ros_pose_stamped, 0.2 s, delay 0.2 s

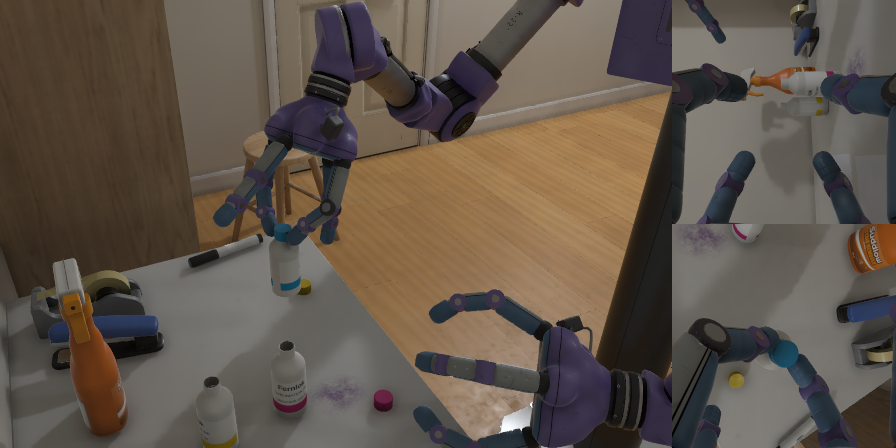R 711 -398 159, 54 1 -84, 1 -100 -1, 18, tips 0 -20 178, 126 0 173, 0 18 178, -116 0 177. L 765 -125 105, 34 -94 -3, -67 -22 -71, 92, tips 0 56 179, 55 0 179, 0 -56 179, -56 0 179. Camera 1252 100 623, -68 -51 -53, -60 80 -1
right_pose: {position: {x: 0.7111, y: -0.3978, z: 0.1587}, orientation: {x: -0.960, y: -0.001, z: -0.282, w: 0.004}}
right_gripper: {position: 0.0181}
right_thumb: {thumb_x: 0.0000, thumb_y: -0.0199, thumb_z: 0.1783}
right_index: {index_x: 0.1261, index_y: -0.0001, index_z: 0.1730}
right_middle: {middle_x: 0.0000, middle_y: 0.0178, middle_z: 0.1783}
right_ring: {ring_x: -0.1159, ring_y: 0.0001, ring_z: 0.1772}
left_pose: {position: {x: 0.7651, y: -0.1251, z: 0.1048}, orientation: {x: 0.383, y: -0.606, z: 0.680, w: 0.153}}
left_gripper: {position: 0.0919}
left_thumb: {thumb_x: 0.0000, thumb_y: 0.0559, thumb_z: 0.1788}
left_index: {index_x: 0.0554, index_y: -0.0001, index_z: 0.1789}
left_middle: {middle_x: 0.0000, middle_y: -0.0557, middle_z: 0.1792}
left_ring: {ring_x: -0.0560, ring_y: -0.0003, ring_z: 0.1790}

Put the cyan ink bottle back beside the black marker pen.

right_pose: {position: {x: 0.6938, y: -0.4473, z: 0.1496}, orientation: {x: -0.948, y: 0.148, z: -0.277, w: -0.045}}
right_gripper: {position: 0.0036}
right_thumb: {thumb_x: 0.0000, thumb_y: -0.0069, thumb_z: 0.1710}
right_index: {index_x: 0.1297, index_y: -0.0001, index_z: 0.1701}
right_middle: {middle_x: 0.0002, middle_y: -0.0022, middle_z: 0.1670}
right_ring: {ring_x: -0.1156, ring_y: 0.0001, ring_z: 0.1773}
left_pose: {position: {x: 0.7650, y: -0.1253, z: 0.1048}, orientation: {x: 0.383, y: -0.606, z: 0.680, w: 0.153}}
left_gripper: {position: 0.0923}
left_thumb: {thumb_x: 0.0000, thumb_y: 0.0565, thumb_z: 0.1790}
left_index: {index_x: 0.0560, index_y: -0.0003, index_z: 0.1784}
left_middle: {middle_x: -0.0001, middle_y: -0.0555, middle_z: 0.1793}
left_ring: {ring_x: -0.0564, ring_y: -0.0001, ring_z: 0.1787}
